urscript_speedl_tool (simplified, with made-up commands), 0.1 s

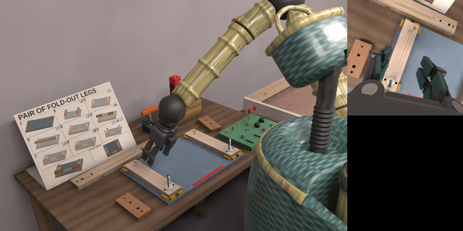R -103 730 1122, -31 91 29, 67 -1 74, 67. Camera 862, -2 46 89, 100 5 0

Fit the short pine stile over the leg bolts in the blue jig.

speedl(in_tool([0.149, 0.026, 0.072, 0.43, -0.29, -0.98]), a=5)
rq_move(102)
